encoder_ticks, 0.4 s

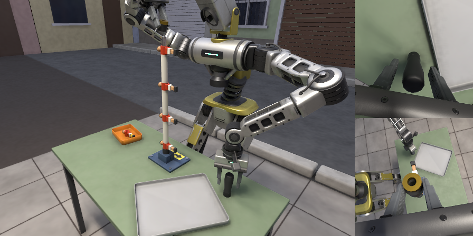R joints 128 36 -81 92 -43 88 -20, 357 -47 1213, 0 52 -85, 100 1 0, 32. L joints 83 61 -124 113 -112 55 87, 335 285 679, 0 0 -100, 46 -89 0, 58. Torso joints 336. Base. Camera 913 600 1224, -64 -65 -41, -71 70 1
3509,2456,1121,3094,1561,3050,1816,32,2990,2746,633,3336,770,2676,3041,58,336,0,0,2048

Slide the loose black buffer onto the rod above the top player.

3471,2478,1108,3159,1533,3008,1821,20,2980,2739,633,3321,771,2666,3036,26,335,0,0,2048
